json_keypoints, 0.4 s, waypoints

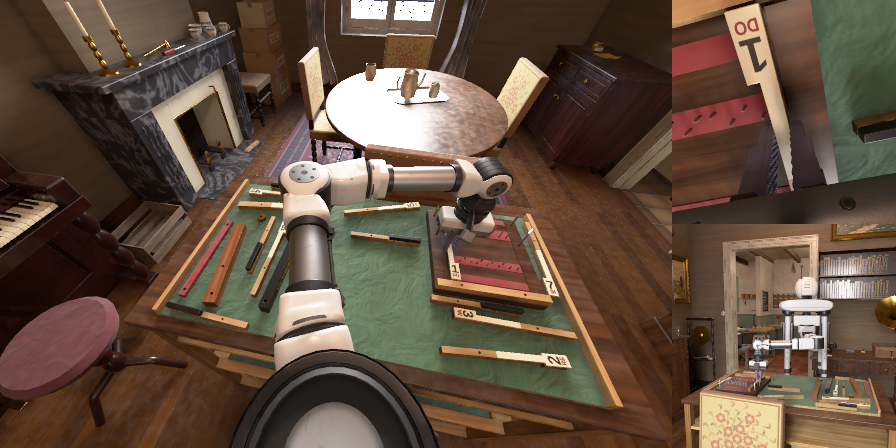R 640 -312 59, 0 0 -100, 20 98 0, 12. Base. Head -1 47. Camera 249 -1 581, 68 -1 -74, -2 -100 0
{"arm": {"points": [640.2, -311.9, 179.2, 636.7, -327.6, 59.2, 643.2, -296.1, 59.2]}, "base": [0.0, 0.0, 0.000], "head": [-0.018, 0.829]}

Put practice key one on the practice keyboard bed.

{"arm": {"points": [640.0, -312.0, 179.2, 635.1, -335.0, 59.2, 644.7, -288.8, 59.3]}, "base": [-0.1, 0.2, 0.000], "head": [-0.015, 0.827]}
